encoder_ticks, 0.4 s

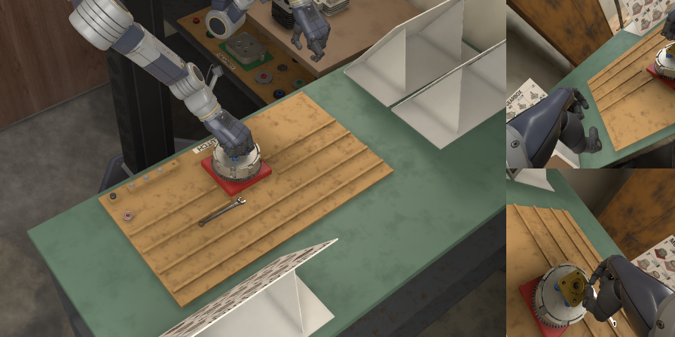R joints 15 103 -144 104 18 -32 119, 465 -51 108, 3 3 -100, 89 45 4, 0, tips 18 35 106, 18 55 108, 7 45 63, -10 42 56, -22 42 51. L joints -6 3 27 136 12 -103 -15, 362 259 202, 0 0 -100, -100 0 0, 24, tips 16 -20 106, 16 -74 108, 6 -44 74, -10 -40 66, -22 -39 59. Torso joints 632. Base. Camera 1306 -699 1303, -49 42 -76, 61 79 3
2215,3221,414,3234,2255,1680,3406,0,18,35,106,18,55,108,7,45,63,-10,42,56,-22,42,51,1984,2079,2356,3594,2185,879,1877,24,16,-20,106,16,-74,108,6,-44,74,-10,-40,66,-22,-39,59,632,0,0,2048

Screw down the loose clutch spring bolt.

2173,3119,557,3221,2506,1320,3451,0,19,43,102,20,47,103,7,45,63,-11,42,56,-22,42,51,1985,2081,2356,3595,2185,876,1876,24,16,-20,106,16,-74,108,6,-44,74,-10,-41,66,-21,-39,60,632,0,0,2048
